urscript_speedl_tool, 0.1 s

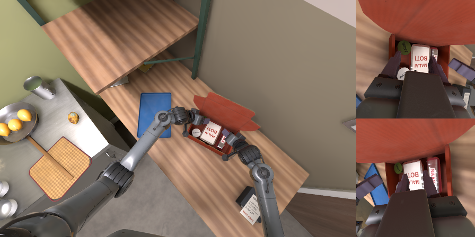R 269 791 219, -11 75 65, 81 45 -38, 36. L 133 787 307, 61 76 24, 72 -40 -56, 68. Base. Camera 929, 0 93 36, 100 0 0

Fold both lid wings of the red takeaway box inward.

speedl(in_tool([0.025, 0.125, -0.114, -0.08, 0.07, -0.65]), a=5) # right
rq_move(73) # right
speedl(in_tool([0.056, -0.115, -0.080, 0.07, 0.06, 0.73]), a=5) # left
rq_move(58) # left
set_base([0.000, 0.000, 0.00])
